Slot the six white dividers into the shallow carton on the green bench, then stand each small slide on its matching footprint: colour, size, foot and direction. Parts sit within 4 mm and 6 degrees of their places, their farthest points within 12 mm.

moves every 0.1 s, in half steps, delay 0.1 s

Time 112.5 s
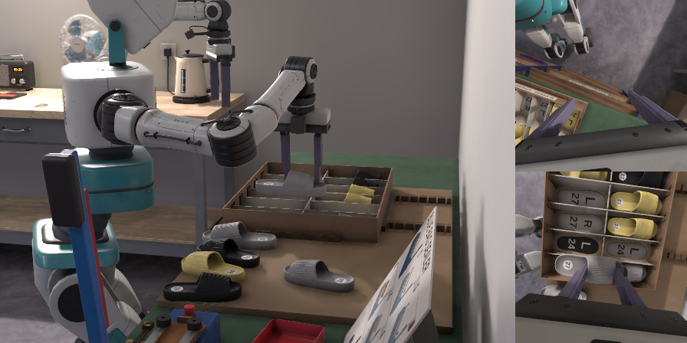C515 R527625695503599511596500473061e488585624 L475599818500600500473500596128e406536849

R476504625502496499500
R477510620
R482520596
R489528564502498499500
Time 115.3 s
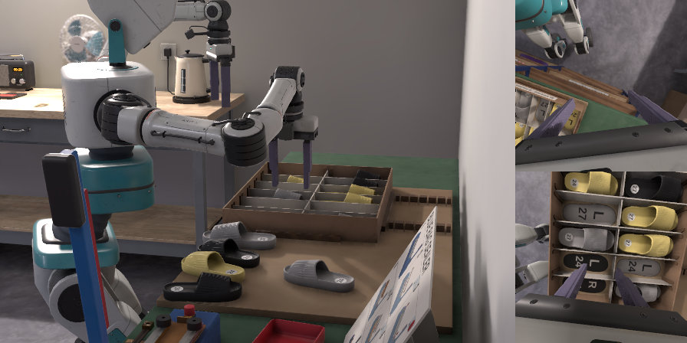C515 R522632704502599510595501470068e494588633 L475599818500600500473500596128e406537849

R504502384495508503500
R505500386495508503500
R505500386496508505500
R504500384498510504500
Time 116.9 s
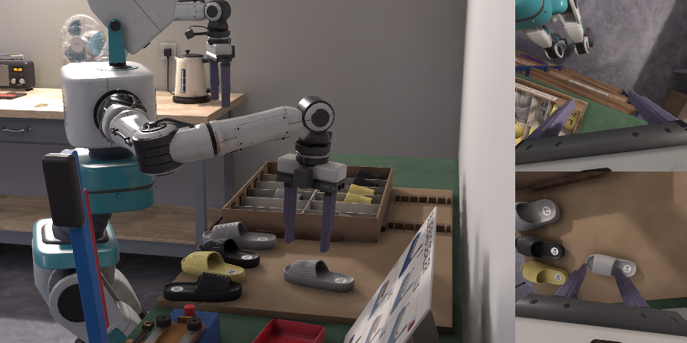C515 R524637612495600504585507448068e455583599 L475599818500600500473500596128e406537849

hold
hold
R500500500
hold
R500514500
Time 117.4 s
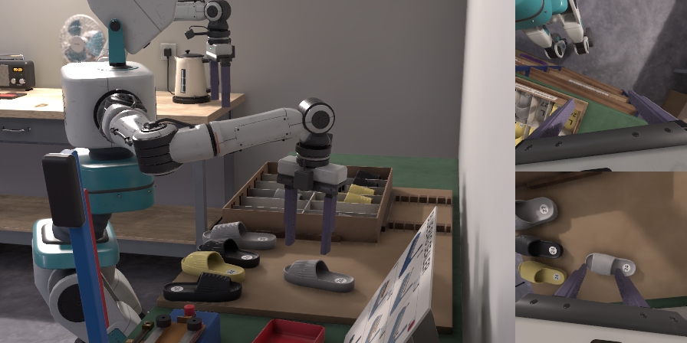C515 R525637611495600503585506448068e455583599 L475599818500600500473500596128e406537849

R498540501
R497552502
R497546502
R498530501500500500482
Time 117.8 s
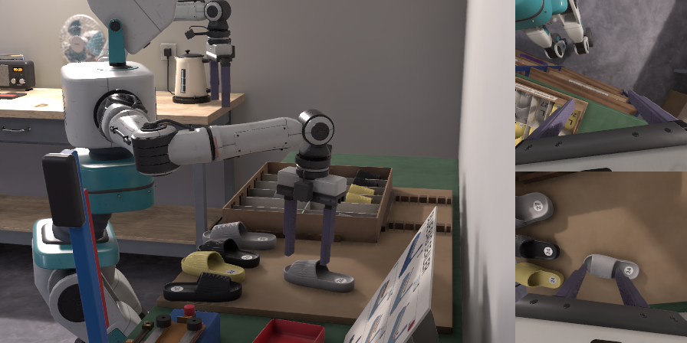C515 R524644612495600503585506448068e454583598 L475599818500600500473500596128e406537849

R500514500
hold
hold
hold
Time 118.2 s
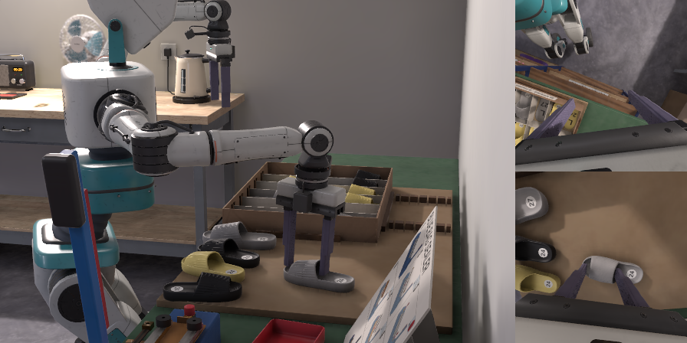C515 R524648612495600503585506448068e453583598 L475599818500600500473500596128e406537849

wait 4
R500500500500500500494
hold
hold
R500474500
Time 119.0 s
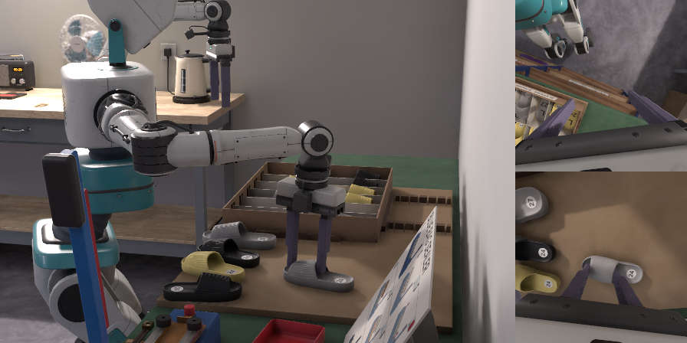C515 R524648612495600503585506448054e453583598 L475599818500600500473500596128e406537849

R500446500
R500420500
R501410506500506500500
R511426531500528500500
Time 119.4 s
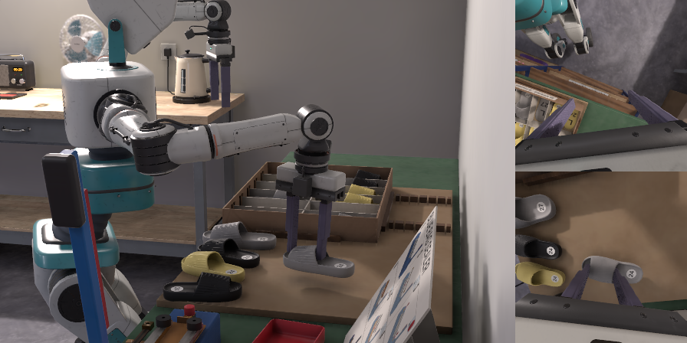C515 R524638612495600503585506448054e454583599 L475599818500600500473500596128e406537849

R525452559498554501500e545502518
R534476582499576503500e549500525 Le500496500
R538490593500586500500
R539496598500590500500
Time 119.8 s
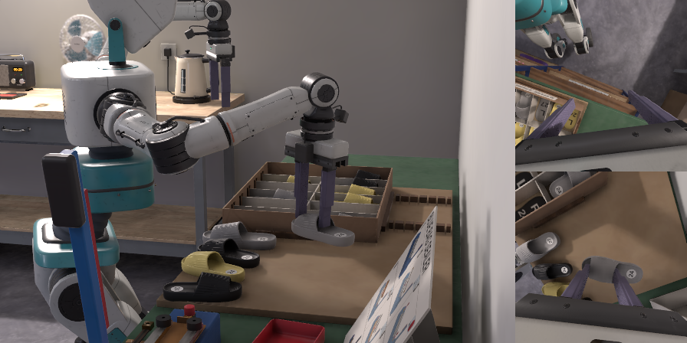C515 R529626623496600504561506421054e462583602 L475599818500600500473500596128e406536849

R539498598502592499500
R540500597502592499500
R539500595500592500500
R539500595500594500500e555500547
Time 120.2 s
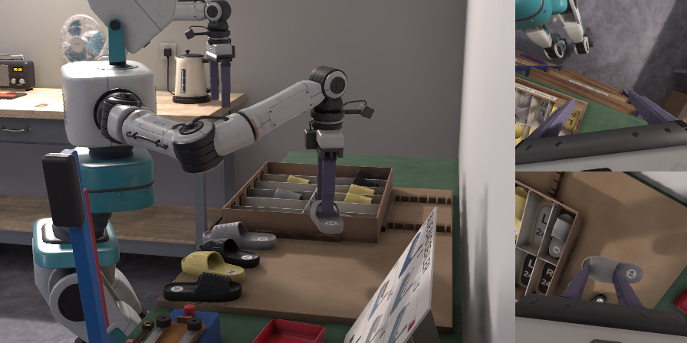C515 R537626644500600506498506400054e474584610 L475599818500600500473500596128e406536849

R539500595499592498500e553494550
R541500594501592497500
R539500595502592499500
R538500593500592500500e552490569
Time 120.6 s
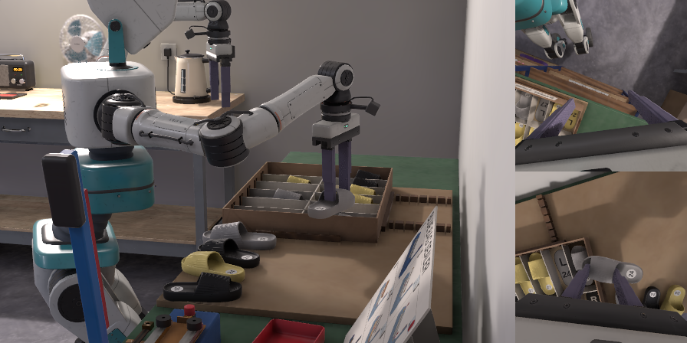C515 R546626665504600504434506425054e486584621 L475599818500600500473500596128e406536848

R538500593500592500500e548482574
R538506593499592498500e543486581 Le500496500
R536512590499590498500
R530522575502572499500
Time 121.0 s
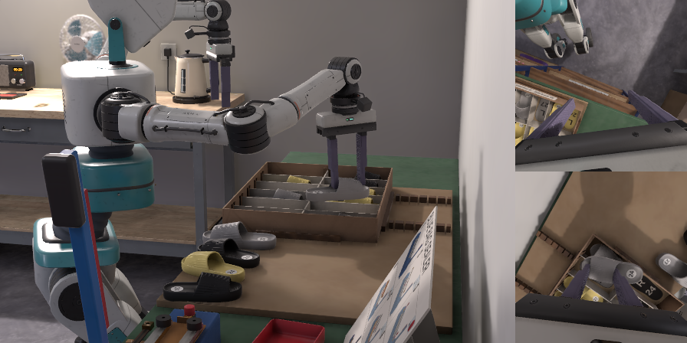C515 R555626685505600501401505484054e497581638 L475599818500600500473500596128e406536849

R522526554502552499500
R512520525501528497500
R502506508
hold
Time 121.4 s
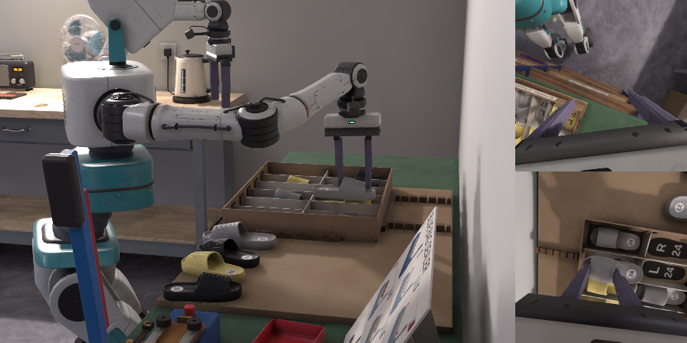C515 R560631698506600498403506524054e501582650 L475599818500600500473500596128e406536848

R499500498501500502500
hold
R500500500
R500502500
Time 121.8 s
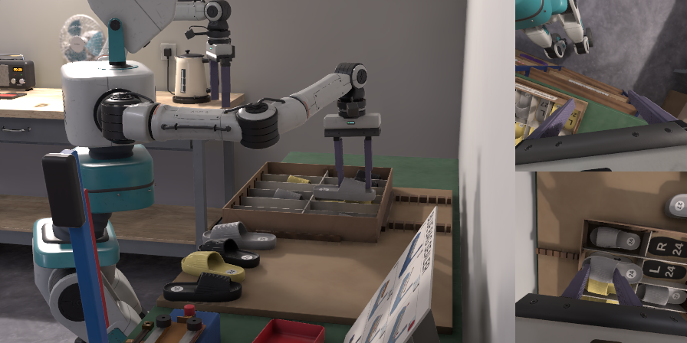C515 R560631697506600499403506525054e501583650 L475599818500600500473500596128e406536848

R500522500499500498500
R498544501
R500558500
R500560500
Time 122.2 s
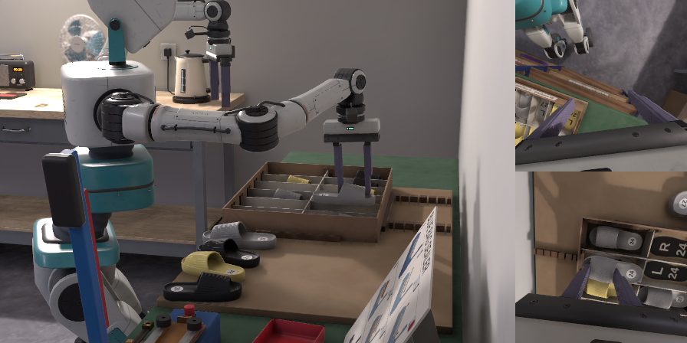C515 R559636698506600498403507525054e501585649 L475599818500600500473500596128e406536848

R500548500
R500534500500500500514
R500520500
R500510500
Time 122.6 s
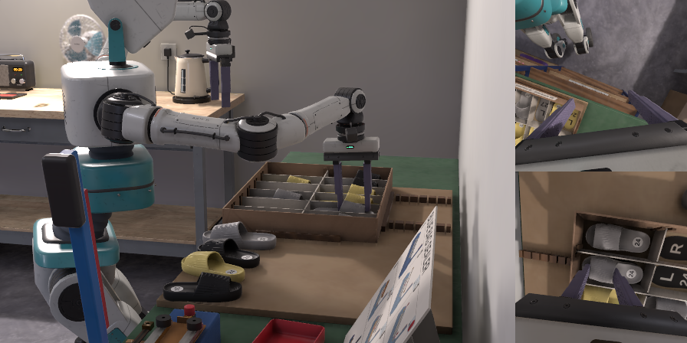C515 R559646697506600498403506525054e501590648 L475599818500600500473500596128e406536848

hold
hold
R500500500
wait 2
R498464501
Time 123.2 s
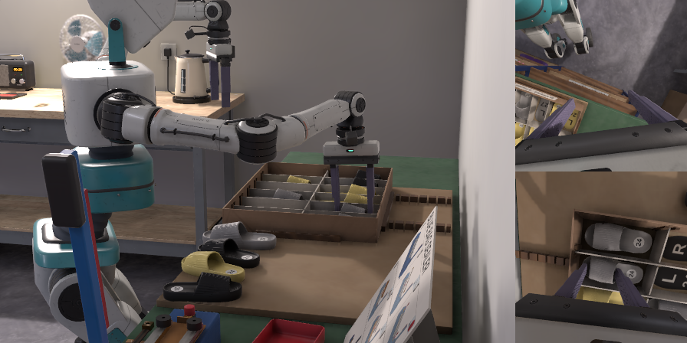C515 R560648697506600498403506525068e500590648 L475599818500600500473500596128e406536848

R492430498500496500500
R476430475500474500500
R458452444498450501500
R442474420498430501500
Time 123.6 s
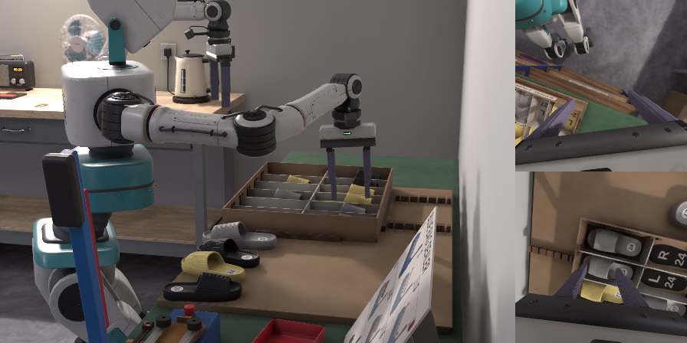C515 R556636694507600499401507511068e500586645 L475599818500600500473500596128e406536848

R431488410497418502500
R428496405497412502500
R428500405497412502500
R430500404497412502500
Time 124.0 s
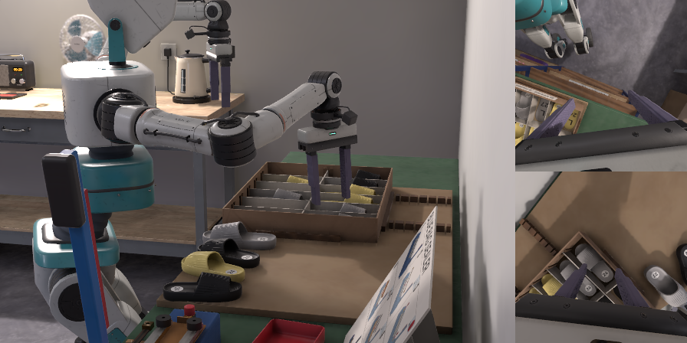C515 R541633674507600501412507452068e488585624 L475599818500600500473500596128e406536848

R430502404494412501500
R428500405496412500500
R428500405496412500500
R428500405497412499500
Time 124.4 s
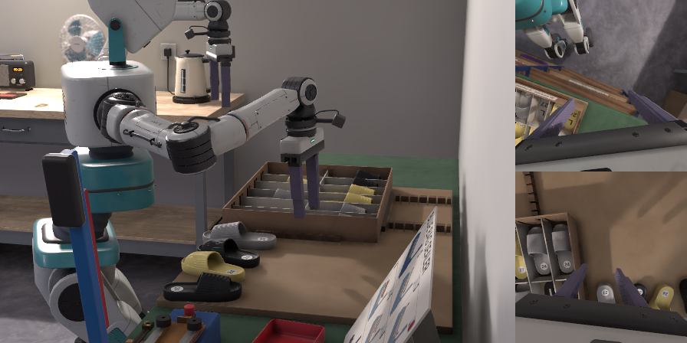C515 R526633654507600502460504408068e469584606 L475599818500600500473500596128e406536848

R431500406497412499500
R431500406497412499500e387484462
R429500407499412498500e385488474
R429498407501410497500e389492484
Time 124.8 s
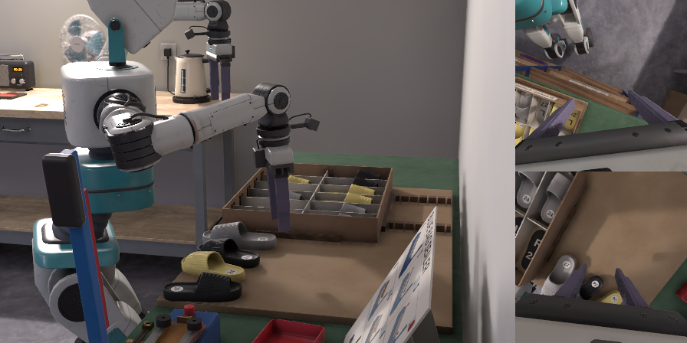C515 R510633633507600504525503403068e444580596 L475599818500600500473500596128e406536848

R428498405499410498500e396492493
R428500405498412497500
R429500407501412497500
R429504407501410497500
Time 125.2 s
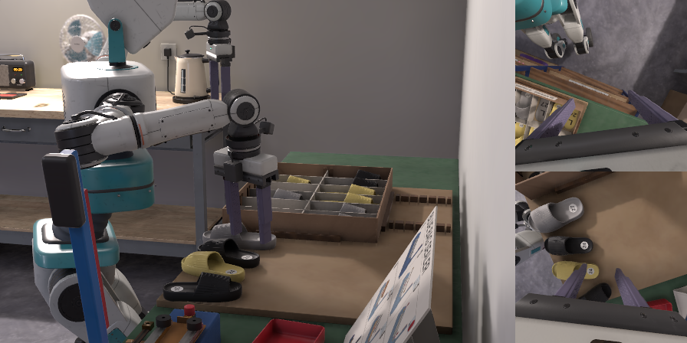C515 R495633613506599509579501439068e420578594 L475599818500600500473500596128e406536848

R430510409501414497500e442504511
R443520427500430500500e463508508
R462528451500452500500e480506505
R481520476500474500500e488506503
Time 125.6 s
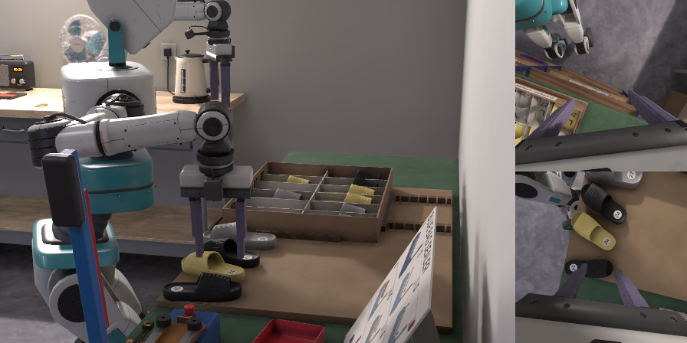C515 R481636596501599512600500491068e407579596 L475599818500600500473500596128e406536848

R493506492e500504500
Re500500500
hold
hold
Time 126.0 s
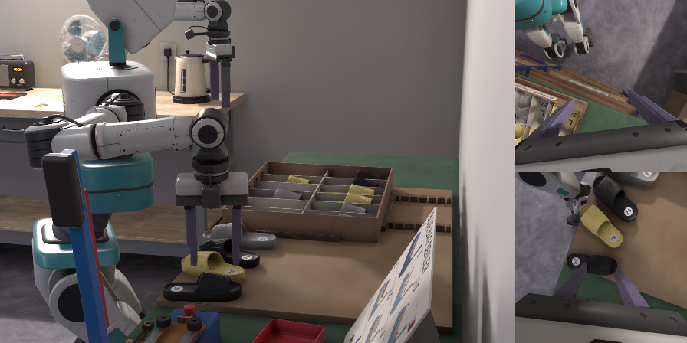C515 R480637594501599512600500498068e406580597 L475599818500600500473500596128e406536848

hold
hold
R501528502
R500554504
R499554505
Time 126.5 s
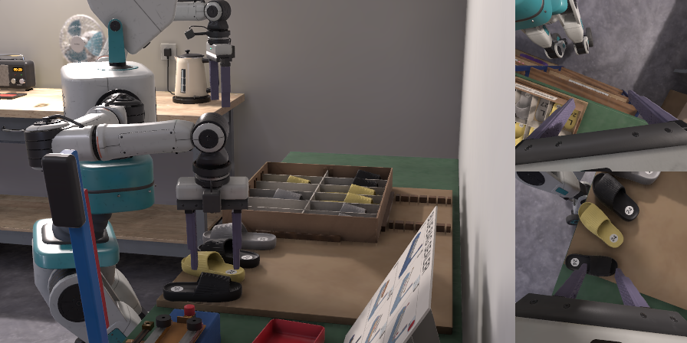C515 R480641594500599512600500498068e406580597 L475599818500600500473500596128e406536848

R498538504500500500483
R499520503
R500508500
hold
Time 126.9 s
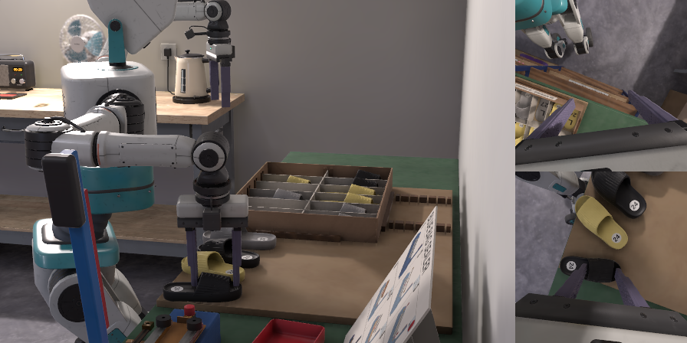C515 R480648595500599512600500498068e405580597 L475599818500600500473500596128e406536848

hold
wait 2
R501500502500500500494
hold
hold
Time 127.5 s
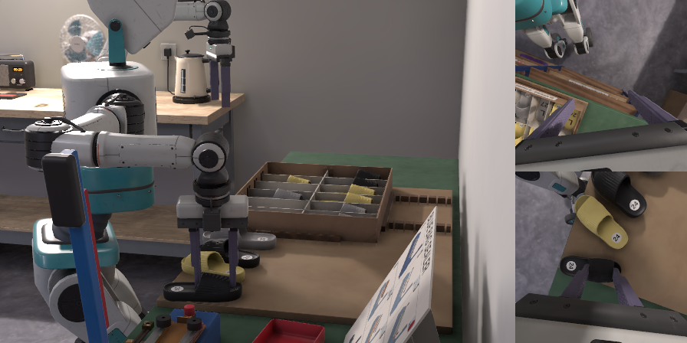C515 R480649595500599512600500498055e405580597 L475599818500600500473500596128e406536848

hold
R500474500
R500444500e500500500
R499420498e506496499
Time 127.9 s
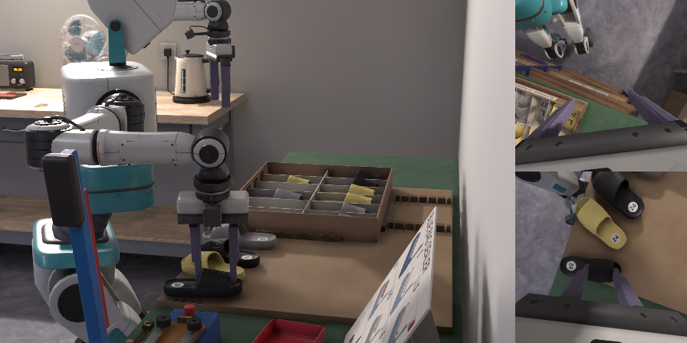C515 R480645595500599512600500498055e405580597 L475599818500600500473500596128e406536848

R502410503e511478498
R509426532498502501500e515470498
R519452563498504501500e525490495
R528476588500506500500e533502492
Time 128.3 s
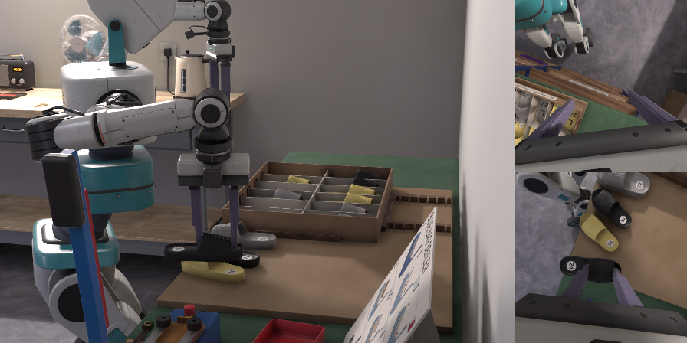C515 R481628599500599511600500497055e407576597 L475599818500600500473500596128e406536848

R534490601503506501500e543504491
R535496607503508501500e555504491
R536498609502508499500
R534500610502508499500
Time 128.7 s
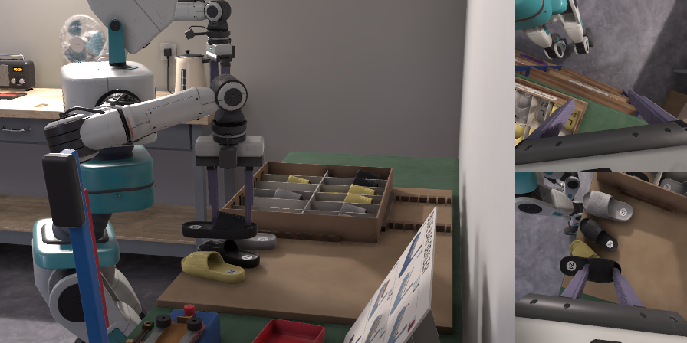C515 R488626621501599511600500491055e416577595 L475599818500600500473500596128e406536848

R534500610502508499500
R536502609502506499500
R535502607502506499500
R535500607502508499500
